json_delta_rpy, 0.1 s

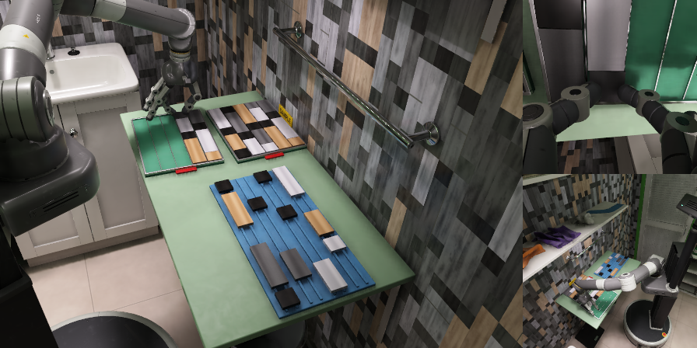R 619 273 40, -9 4 -100, -89 44 9, 17, tips 0 -21 176, 30 99 175, 0 19 178, -30 101 174. Base. Camera -162 -827 818, 58 53 -62, 70 -72 3

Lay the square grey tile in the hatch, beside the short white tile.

{"arm": {"position": {"x": 0.1, "y": 0.1, "z": -0.7}, "rotation": {"roll": -0.6, "pitch": -1.1, "yaw": 0.0}, "grip": 0.01}}
